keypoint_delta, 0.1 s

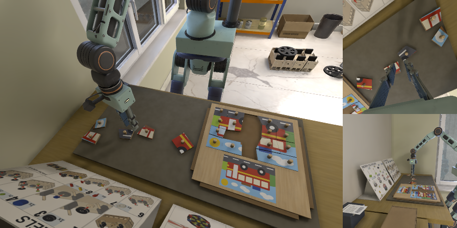R -193 486 347, 1 100 -1, -82 1 58, 31. Base. Camera 576, -6 78 62, 100 7 0

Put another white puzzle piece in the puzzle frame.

R448501498499500499499500499
